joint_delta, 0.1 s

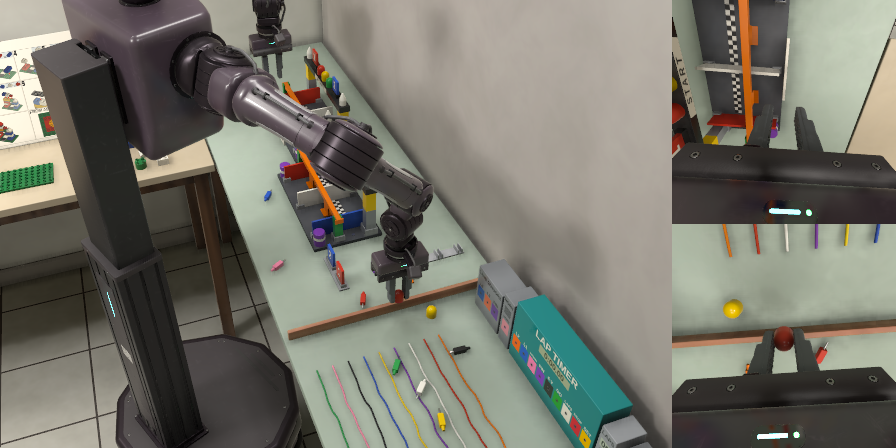R joints 71 89 -117 104 -45 -10 32, 285 -463 844, 0 0 -100, -93 37 0, 22. L joints 99 42 -124 78 -64 12 14, 549 307 972, 0 0 -100, -92 38 0, 25. Torso joints 844. Base. Camera -514 -1220 1963, 49 59 -64, 75 -66 -3

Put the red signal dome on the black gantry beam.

R534527551566406485541489 L499499500498500501499500 B500500500
